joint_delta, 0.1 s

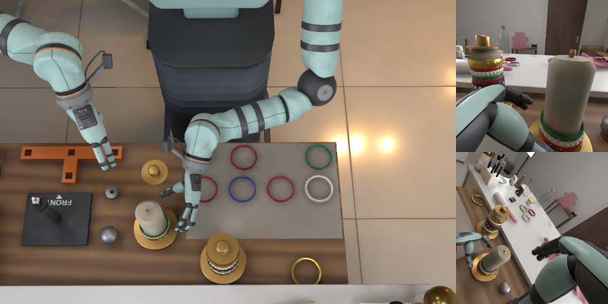R joints 82 84 -62 127 100 -76 70, 444 -208 312, 0 0 -100, 94 34 0, 81, tips 13 -10 103, 18 89 104, 3 90 105. L joints 44 12 -62 87 6 -71 145, 517 -97 68, 37 -65 -67, -90 -43 -8, 81, tips 12 8 104, 18 -86 105, 3 -87 105. Torso joints 301. Base. Camera 848 33 1283, -37 0 -93, 1 100 0

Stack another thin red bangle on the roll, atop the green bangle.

R499501500500500501499500t500500500i500500500m500500500 L453582504605507489495500t500501500i500499500m500500500 B500500500
